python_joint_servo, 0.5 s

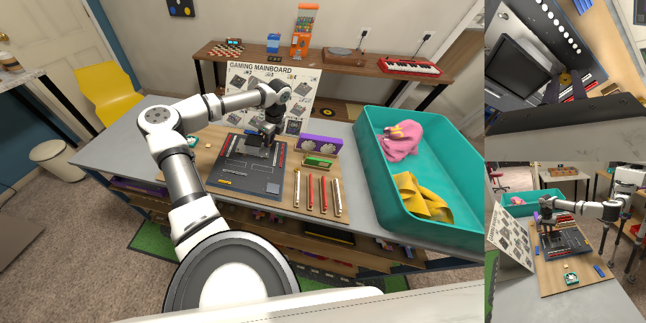R joints -29 99 91 98 81 88 71, 730 -178 886, 0 1 -100, 65 -76 -1, 23. Torso joints 583. Base. Camera 246 -9 1370, 63 -7 -77, -11 -99 0
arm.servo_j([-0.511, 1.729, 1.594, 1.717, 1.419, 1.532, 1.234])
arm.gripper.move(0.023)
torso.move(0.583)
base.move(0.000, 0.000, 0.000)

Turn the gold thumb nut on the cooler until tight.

arm.servo_j([-0.511, 1.758, 1.619, 1.716, 1.391, 1.503, 0.634])
arm.gripper.move(0.038)
